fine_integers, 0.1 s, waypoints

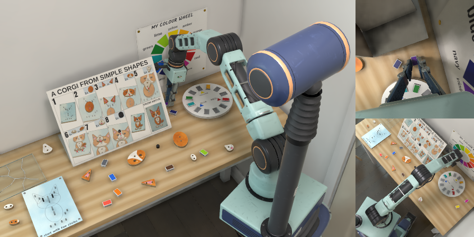R 637 -202 29, 8 16 -98, 91 -41 1, 18. Base. Camera -346 835 1314, 48 -53 -70, -76 -65 -2
63748,-20246,2933,-25535,-16482,-2349,1822,0,0,0

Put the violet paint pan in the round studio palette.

62965,-20590,6232,-26350,-15303,-2427,1334,31,-81,-3
